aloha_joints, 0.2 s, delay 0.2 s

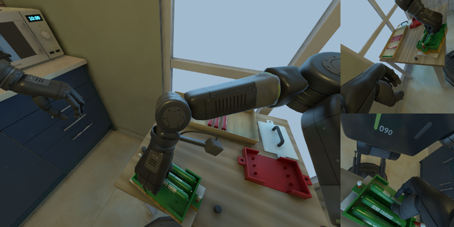R joints 116 21 -98 119 125 -64 -54, 277 8 891, 13 -11 -98, -80 58 -17, 6, tips 15 33 124, 16 63 125, 7 45 63, -10 43 56, -22 42 51. L joints 98 70 -64 101 116 -84 -34, 452 299 993, 0 0 -100, -36 93 0, 17, tips 15 -31 124, 21 -63 125, 4 -63 126, -13 -63 122, -28 -66 109. Torso joints 187. Base. Head -3 35. Camera 160 -3 1273, 71 -5 -70, -6 -100 1
[1.709, 1.228, -1.124, 1.761, 2.024, -1.465, -0.596, 0.18, 0.015, -0.031, 0.124, 0.021, -0.063, 0.125, 0.004, -0.063, 0.126, -0.013, -0.063, 0.122, -0.028, -0.066, 0.109, 2.022, 0.360, -1.712, 2.083, 2.185, -1.113, -0.951, 0.06, 0.015, 0.033, 0.124, 0.016, 0.063, 0.125, 0.007, 0.045, 0.063, -0.010, 0.043, 0.056, -0.022, 0.042, 0.051, 0.187, 0.000, 0.000, 0.000, -0.060, 0.614]

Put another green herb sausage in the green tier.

[1.710, 1.228, -1.124, 1.761, 2.024, -1.465, -0.596, 0.18, 0.015, -0.031, 0.124, 0.021, -0.063, 0.125, 0.004, -0.062, 0.126, -0.012, -0.064, 0.122, -0.028, -0.065, 0.109, 1.976, 0.350, -1.744, 2.075, 2.143, -1.105, -0.972, 0.00, 0.016, 0.045, 0.121, 0.017, 0.051, 0.121, 0.007, 0.045, 0.063, -0.011, 0.043, 0.056, -0.022, 0.042, 0.050, 0.187, 0.000, 0.000, 0.000, -0.058, 0.612]
